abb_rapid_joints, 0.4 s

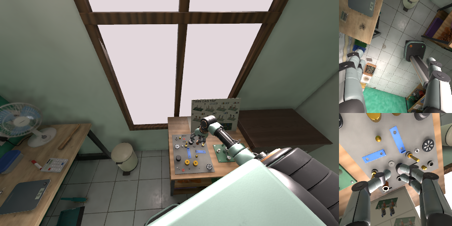R joints -2 33 91 39 -83 -45, 430 -402 114, 11 10 -99, 70 70 15, 18, tips 0 -18 145, 12 17 146, -12 17 147. L joints 25 81 114 -87 115 -63, 389 453 521, 1 -1 -100, 0 -100 1, 126, tips 0 75 145, 12 -74 147, -12 -74 147. Torso joints 898. Base. Head -26 46. Camera 125 -35 861, 63 -30 -72, -43 -90 0
T_ROB_R: MoveAbsJ [-2.4,33.4,91.4,39.2,-82.5,-44.7], vmax, fine, tool0;
T_ROB_R: g_MoveTo 18.2;
T_ROB_R: Set_thumb [0.0,-18.0,145.0];
T_ROB_R: Set_index [11.5,17.2,146.5];
T_ROB_R: Set_middle [-11.5,17.4,146.9];
T_ROB_L: MoveAbsJ [24.9,81.3,114.2,-87.0,115.2,-63.2], vmax, fine, tool0;
T_ROB_L: g_MoveTo 126.1;
T_ROB_L: Set_thumb [0.0,75.1,145.4];
T_ROB_L: Set_index [11.5,-74.1,146.5];
T_ROB_L: Set_middle [-11.5,-74.1,146.5];
Set_torso [897.7];
Set_base [0.0,0.0,0.0];
Set_head [-25.7,45.9];

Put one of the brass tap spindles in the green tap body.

T_ROB_R: MoveAbsJ [5.2,22.0,86.0,28.0,-85.5,-49.0], vmax, fine, tool0;
T_ROB_R: g_MoveTo 18.5;
T_ROB_R: Set_thumb [0.0,-18.1,145.0];
T_ROB_R: Set_middle [-11.5,18.1,147.0];
T_ROB_L: MoveAbsJ [24.7,81.8,114.3,-86.6,114.8,-63.1], vmax, fine, tool0;
Set_base [-0.1,-0.1,0.0];
